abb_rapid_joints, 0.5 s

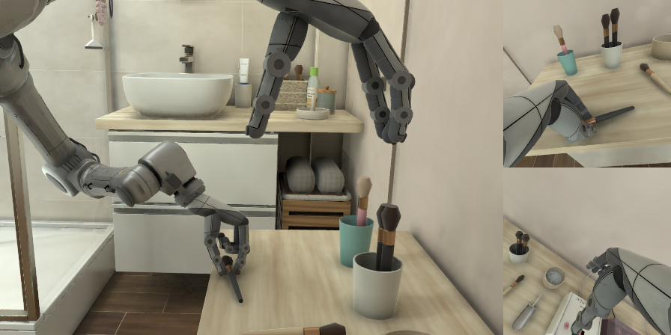R joints 67 56 -46 123 57 -97 71, 640 -180 349, 0 0 -100, 100 0 0, 104, tips 9 -10 133, 25 112 135, 7 113 135, -11 113 131. L joints 6 40 -36 124 8 -68 76, 532 209 18, 10 -36 -93, -96 -27 0, 2, tips 16 -37 134, 17 -63 135, 7 -47 79, -11 -44 70. Torso joints 529. Camera 582 -620 412, -1 97 -23, 100 2 2
T_ROB_R: MoveAbsJ [67.4,56.2,-46.1,122.8,57.5,-96.7,70.9], vmax, fine, tool0;
T_ROB_R: g_MoveTo 103.7;
T_ROB_R: Set_thumb [8.8,-9.9,133.1];
T_ROB_R: Set_index [24.9,112.2,134.9];
T_ROB_R: Set_middle [6.5,112.7,135.3];
T_ROB_R: Set_ring [-11.4,113.1,131.4];
T_ROB_L: MoveAbsJ [6.2,40.0,-36.3,124.5,8.4,-68.0,76.4], vmax, fine, tool0;
T_ROB_L: g_MoveTo 2.2;
T_ROB_L: Set_thumb [16.3,-36.7,134.3];
T_ROB_L: Set_index [17.1,-62.7,135.2];
T_ROB_L: Set_middle [6.7,-47.5,78.5];
T_ROB_L: Set_ring [-11.1,-43.5,69.5];
Set_torso [528.8];

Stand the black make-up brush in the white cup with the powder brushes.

T_ROB_R: MoveAbsJ [67.4,56.2,-46.1,122.7,57.5,-96.8,70.9], vmax, fine, tool0;
T_ROB_L: MoveAbsJ [10.3,42.3,-37.3,128.1,11.1,-74.0,75.5], vmax, fine, tool0;
T_ROB_L: g_MoveTo 0.0;
T_ROB_L: Set_thumb [17.2,-48.7,130.6];
T_ROB_L: Set_index [19.2,-51.9,131.5];
T_ROB_L: Set_middle [6.7,-47.6,72.7];
T_ROB_L: Set_ring [-11.0,-44.1,63.8];
